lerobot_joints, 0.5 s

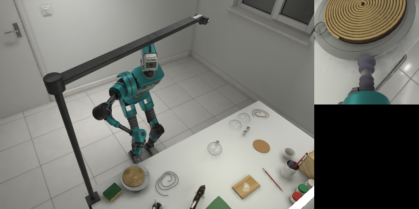R joints -48 123 33 116 15 -72 -48, 524 -352 53, 65 -49 -57, -61 -79 -1, 40. Torso joints 358. Camera 1268 -740 1334, -60 42 -68, 55 84 3
{"j1.pos": -48.1, "j2.pos": 123.0, "j3.pos": 33.2, "j4.pos": 115.7, "j5.pos": 15.1, "j6.pos": -72.1, "j7.pos": -47.6, "grip.pos": 100, "t1.pos": 357.7}

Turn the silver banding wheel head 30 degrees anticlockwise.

{"j1.pos": -49.5, "j2.pos": 121.7, "j3.pos": 33.4, "j4.pos": 112.5, "j5.pos": 11.9, "j6.pos": -67.2, "j7.pos": -49.4, "grip.pos": 100, "t1.pos": 357.3}
